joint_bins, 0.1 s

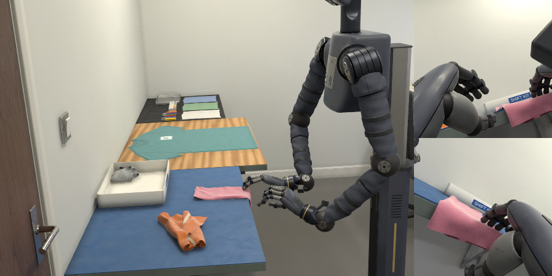R joints 21 19 -102 72 -67 -88 136, 416 -68 -21, 78 6 -62, 63 -12 77, 75, tips 15 2 124, 21 91 125, 4 92 125, -12 92 122, -27 92 108. L joints -16 8 -23 61 -3 68 14, 360 66 17, 80 -54 -25, -31 -2 -95, 32, tips 15 -23 124, 21 -70 125, 4 -70 125, -12 -71 121, -28 -73 109. Torso joints 823. Base. Camera 556 1844 748, 2 -97 -26, -100 0 -6

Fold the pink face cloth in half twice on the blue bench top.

128 128 128 128 128 128 128 189 128 128 128 128 128 128 128 128 128 128 128 128 128 128 128 128 128 128 128 128 128 128 86 128 128 128 128 128 128 128 128 128 128 128 128 128 128 128 128 128 128 128
